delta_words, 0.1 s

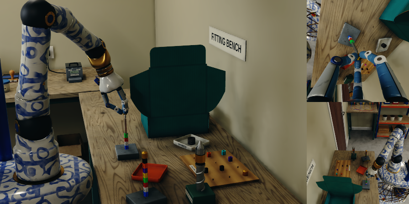R -128 523 1607, 33 94 7, 93 -34 14, 8, tips 0 -8 147, 12 6 148, -12 7 148. Base. Camera 1554, -1 30 96, 100 3 0

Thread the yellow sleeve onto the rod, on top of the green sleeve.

R right 1 down 9 near 1 tipaway 0 close 8t500500500i496499499m503499499 B500500500
